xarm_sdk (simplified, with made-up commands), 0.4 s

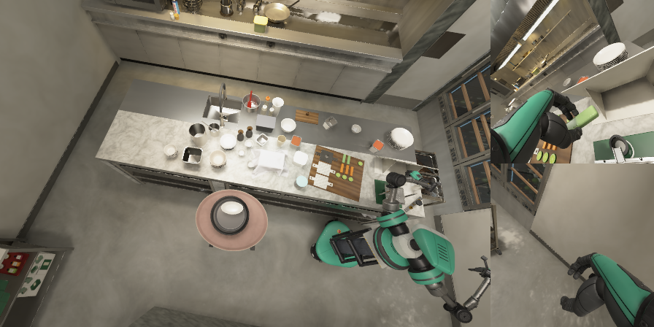R 461 -361 274, -1 0 -100, 92 -39 -1, 43, tips 15 18 124, 24 76 125, 6 76 125, -10 41 66, -21 39 60. L 428 436 296, 4 19 -98, -25 -95 -20, 21, tips 16 -28 124, 24 -64 126, 6 -64 125, -10 -43 56, -22 -41 51. Base. Camera -1180 452 1925, 18 33 -93, 93 -36 5
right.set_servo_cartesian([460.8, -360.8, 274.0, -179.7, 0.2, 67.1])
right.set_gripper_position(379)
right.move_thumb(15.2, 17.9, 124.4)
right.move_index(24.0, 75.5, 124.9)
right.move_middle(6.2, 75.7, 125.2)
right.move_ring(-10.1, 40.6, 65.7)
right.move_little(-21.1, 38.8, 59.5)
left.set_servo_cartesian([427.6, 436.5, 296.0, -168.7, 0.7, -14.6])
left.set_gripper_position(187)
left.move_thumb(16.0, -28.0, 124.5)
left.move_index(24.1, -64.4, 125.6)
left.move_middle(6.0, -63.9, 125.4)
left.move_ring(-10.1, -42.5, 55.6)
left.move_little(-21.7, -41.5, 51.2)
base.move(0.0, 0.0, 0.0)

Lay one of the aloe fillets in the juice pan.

right.set_servo_cartesian([460.8, -360.8, 273.8, -179.7, 0.2, 67.1])
right.set_gripper_position(381)
right.move_thumb(15.3, 17.7, 124.9)
right.move_index(24.0, 75.4, 124.9)
right.move_middle(6.2, 75.9, 125.2)
right.move_ring(-10.2, 40.3, 65.2)
right.move_little(-20.8, 38.7, 59.6)
left.set_servo_cartesian([433.2, 390.9, 274.4, -169.0, 0.1, -21.1])
left.set_gripper_position(60)
left.move_thumb(17.3, -41.0, 121.3)
left.move_index(22.4, -58.2, 123.4)
left.move_middle(6.3, -57.8, 123.2)
left.move_ring(-10.5, -42.1, 56.0)
left.move_little(-21.2, -41.4, 51.2)
